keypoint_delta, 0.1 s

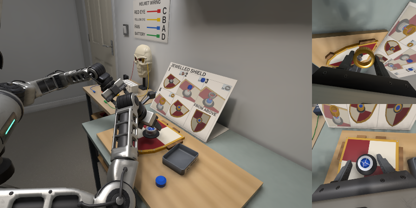R -10 393 616, 36 74 56, 85 0 -53, 74. L -120 355 716, 66 74 -11, 67 -51 54, 57. Base. Camera 471, 1 43 90, 100 -3 0

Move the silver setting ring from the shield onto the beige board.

R500511500504500497496500503 L500500500493505495507494505 B500500500
